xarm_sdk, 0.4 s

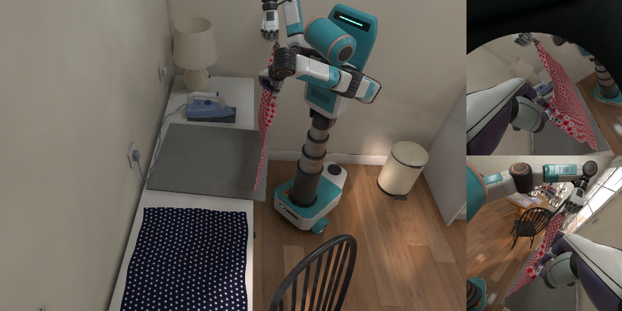R 267 -165 557, -14 9 -99, 74 67 -4, 0, tips 22 47 119, 21 61 122, 7 36 87, -9 32 82, -19 33 74. L 535 70 541, 5 -1 -100, 55 83 2, 0, tips 22 -48 118, 21 -62 123, 7 -36 87, -9 -31 79, -19 -32 72. Camera 1374 751 1309, -48 -51 -71, -74 68 2
right.set_servo_cartesian([267.2, -164.7, 556.6, -177.5, -9.4, 132.0])
right.set_gripper_position(0)
right.move_thumb(21.9, 46.5, 119.1)
right.move_index(21.1, 60.9, 122.5)
right.move_middle(6.6, 36.1, 86.6)
right.move_ring(-8.7, 31.5, 81.6)
right.move_little(-18.9, 32.8, 74.1)
left.set_servo_cartesian([534.8, 69.7, 541.1, 179.0, 2.9, 146.4])
left.set_gripper_position(0)
left.move_thumb(22.2, -48.1, 118.1)
left.move_index(21.1, -62.4, 122.7)
left.move_middle(6.6, -36.0, 86.6)
left.move_ring(-8.6, -31.1, 78.7)
left.move_little(-18.9, -32.5, 72.0)

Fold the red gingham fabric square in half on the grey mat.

right.set_servo_cartesian([263.3, -161.0, 561.3, -177.6, -9.7, 132.0])
right.move_thumb(22.2, 50.3, 117.3)
right.move_index(20.9, 58.9, 122.3)
right.move_middle(6.6, 36.0, 86.5)
right.move_ring(-8.7, 31.2, 81.0)
right.move_little(-18.4, 33.2, 74.7)
left.set_servo_cartesian([531.9, 74.2, 545.4, 179.2, 2.4, 146.5])
left.move_thumb(22.7, -53.4, 115.5)
left.move_index(21.7, -58.6, 121.8)
left.move_middle(6.7, -36.0, 86.5)
left.move_ring(-8.6, -31.0, 78.0)
left.move_little(-17.5, -33.0, 71.9)
